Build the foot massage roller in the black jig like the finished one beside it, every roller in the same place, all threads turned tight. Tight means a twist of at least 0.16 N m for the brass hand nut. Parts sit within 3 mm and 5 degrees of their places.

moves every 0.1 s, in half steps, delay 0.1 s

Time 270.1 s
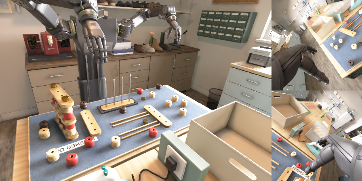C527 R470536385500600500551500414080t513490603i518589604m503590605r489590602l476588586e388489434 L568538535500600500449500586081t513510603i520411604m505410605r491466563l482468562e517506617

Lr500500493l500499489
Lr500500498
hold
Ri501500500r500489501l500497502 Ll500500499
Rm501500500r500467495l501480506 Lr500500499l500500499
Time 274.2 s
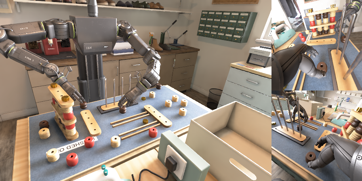C527 R429611440540587530561500420057t512504604i520574606m505574605r492534556l482533550e333536449 L491611433459587529557500582057t513495605i520426606m505426605r492466556l482467550e531569512

hold
hold
R501500503
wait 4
L502500504
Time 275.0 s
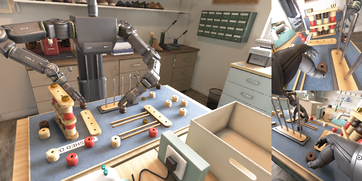C527 R429611440540587530561500420057t512504604i520574606m505574605r492534556l482533550e333536449 L491611432459587529557500582057t513495605i520426606m505426605r492466556l482467550e531569511

R503498502 L502498504
R505498503 L501498505
hold
hold
hold
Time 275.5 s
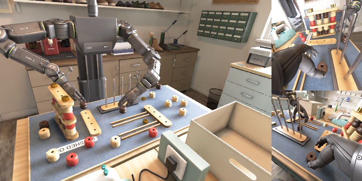C527 R430611440540587530561500420057t512504604i520574606m505574605r492534556l482533550e333536448 L491611433459587529557500582057t513495605i520426606m505426605r492466556l482467550e531569512

R504516505t500501500m500499500 L499514506m500501500
R508532507t500505500i500497500m500495500 L496532507t500496500i500503500m500505500
R508544510500502500500 L493544508
R508544510t500505500i500496500m500495500 L493544508i500504500m500505500
R507534509t500504500i500497500m500495500 L495534509t500497500i500503500m500505500
